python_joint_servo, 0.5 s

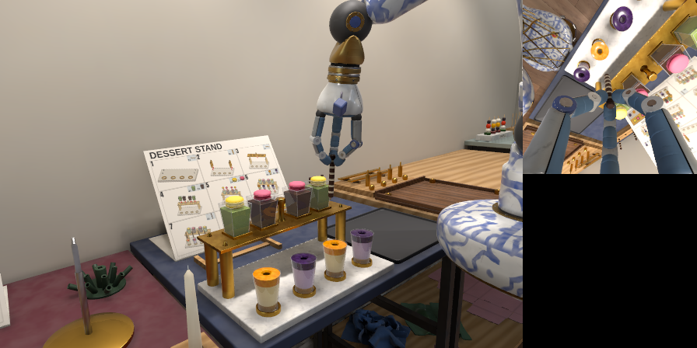R joints -91 12 -39 107 1 58 42, 321 333 268, 16 0 -99, 97 18 16, 7, tips 0 -12 146, 10 6 146, -10 6 146. Torso joints 525. Base. Camera -156 869 399, 78 -58 -22, -60 -80 -4
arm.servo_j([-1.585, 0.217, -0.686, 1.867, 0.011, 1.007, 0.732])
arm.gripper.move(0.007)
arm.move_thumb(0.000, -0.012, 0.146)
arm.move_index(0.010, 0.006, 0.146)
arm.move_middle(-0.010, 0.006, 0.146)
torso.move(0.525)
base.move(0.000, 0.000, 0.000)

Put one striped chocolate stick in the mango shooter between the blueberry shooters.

arm.servo_j([-1.572, 0.319, -0.621, 1.988, 0.078, 0.800, 0.750])
arm.gripper.move(0.000)
arm.move_thumb(0.000, -0.008, 0.145)
arm.move_index(0.006, 0.004, 0.144)
arm.move_middle(-0.006, 0.004, 0.144)
